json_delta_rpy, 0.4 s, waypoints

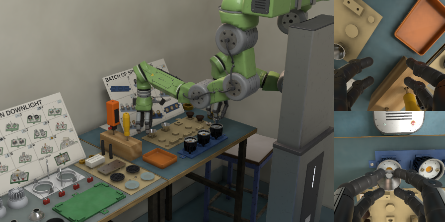R 349 -91 118, 1 0 -100, 0 100 0, 13, tips 19 -14 146, 18 15 146, -18 15 146, -18 -16 147. L 510 215 115, 0 0 -100, -57 82 0, 52, tips 19 34 147, 18 -34 146, -18 -34 146, -18 34 147. Base. Camera -807 1560 995, 61 -69 -39, -75 -66 0

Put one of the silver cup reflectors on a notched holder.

{"right": {"position": {"x": -1.0, "y": 0.1, "z": -3.3}, "rotation": {"roll": 0.0, "pitch": 0.4, "yaw": 0.0}, "grip": 0.00, "thumb": {"thumb_x": -0.4, "thumb_y": 4.4, "thumb_z": -1.6}, "index": {"index_x": 0.0, "index_y": -7.2, "index_z": -2.7}, "middle": {"middle_x": 0.0, "middle_y": -6.9, "middle_z": -2.7}, "ring": {"ring_x": 0.0, "ring_y": 8.0, "ring_z": -2.9}}, "left": {"position": {"x": 0.8, "y": 0.2, "z": -0.4}, "thumb": {"thumb_x": 0.0, "thumb_y": 0.7, "thumb_z": -0.8}, "index": {"index_x": 0.0, "index_y": -0.6, "index_z": 0.0}, "middle": {"middle_x": 0.0, "middle_y": -0.4, "middle_z": 0.0}, "ring": {"ring_x": 0.0, "ring_y": 0.1, "ring_z": -0.4}}}
